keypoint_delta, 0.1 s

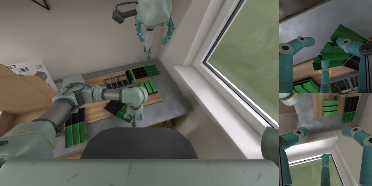R 43 190 346, 8 96 28, 25 -29 93, 75, tips 0 -46 147, 39 22 147, -39 23 147. L -34 606 262, -10 99 5, -88 -6 -47, 50, tips 0 33 147, 29 -16 147, -29 -17 147. Base. Head 0 54. Camera 678, 0 81 58, 100 0 0

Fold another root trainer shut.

R500500500499501495501499504t500500500i500500500m500500500 L536496542471486492438496519t500499500i501500500m500501500 B500500500 E500500
